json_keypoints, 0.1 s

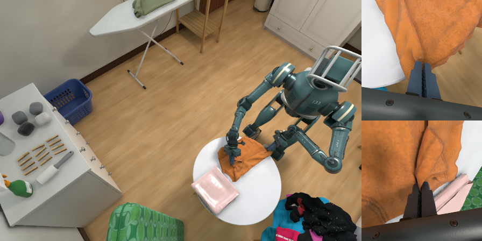R 652 -58 740, 41 52 -75, 0 82 57, 3. L 373 58 738, 69 -13 -71, -64 -57 -52, 3. Base. Camera 1215 -14 2134, -34 -33 -88, -73 68 2
{"right": {"points": [602.7, -119.9, 830.1, 652.2, -67.3, 733.5, 652.3, -48.5, 746.5]}, "left": {"points": [290.8, 73.1, 823.3, 366.0, 51.2, 731.7, 380.9, 64.4, 743.7]}, "base": [0.0, 0.0, 0.000]}

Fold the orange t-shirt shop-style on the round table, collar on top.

{"right": {"points": [602.1, -133.2, 822.6, 651.4, -70.9, 731.9, 651.5, -53.8, 746.6]}, "left": {"points": [291.0, 72.8, 823.5, 365.6, 50.6, 731.3, 381.6, 64.8, 744.2]}, "base": [-0.2, 0.0, 0.000]}
